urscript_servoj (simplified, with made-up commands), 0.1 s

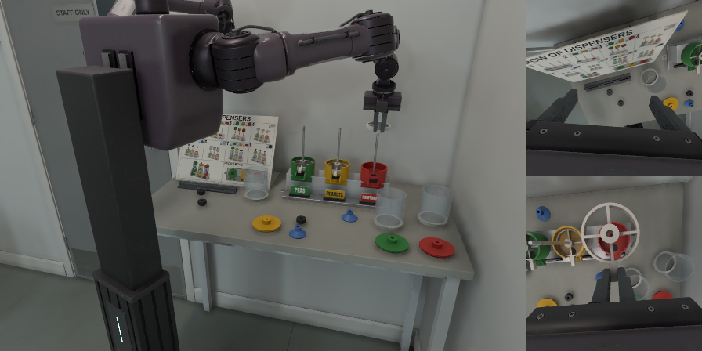R joints 100 40 -107 59 -73 12 91, 655 -330 1157, 20 7 -98, 34 -94 0, 11. L joints 129 32 -130 82 -78 34 132, 559 248 1260, 0 0 -100, 0 -100 0, 110. Torso joints 914. Base. Camera -507 -704 1491, 74 54 -39, 58 -81 -2
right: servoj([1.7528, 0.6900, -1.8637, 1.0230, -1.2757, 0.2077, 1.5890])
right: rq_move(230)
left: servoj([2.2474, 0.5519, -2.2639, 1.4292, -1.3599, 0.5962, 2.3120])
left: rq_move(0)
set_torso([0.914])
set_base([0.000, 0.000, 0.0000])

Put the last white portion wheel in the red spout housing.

right: servoj([1.7379, 0.6921, -1.8613, 1.0241, -1.2633, 0.1997, 1.5963])
right: rq_move(255)
set_base([0.000, 0.000, -0.0001])
